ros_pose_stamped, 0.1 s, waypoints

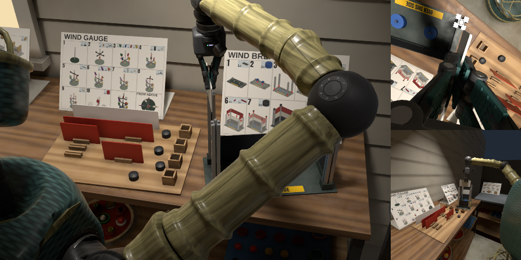R 664 -130 375, 0 1 -100, -52 85 1, 2. Base. Camera -322 -611 1040, 70 38 -61, 45 -89 -3
pose: {position: {x: 0.6638, y: -0.1299, z: 0.3751}, orientation: {x: 0.270, y: -0.963, z: -0.003, w: 0.001}}
gripper: {position: 0.0023}
base: {forward: 0.0000, left: 0.0000, turn_left: 0.000}

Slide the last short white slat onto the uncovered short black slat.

pose: {position: {x: 0.6652, y: -0.1366, z: 0.3724}, orientation: {x: 0.261, y: -0.965, z: 0.000, w: 0.002}}
gripper: {position: 0.0000}
base: {forward: 0.0007, left: 0.0000, turn_left: -0.001}
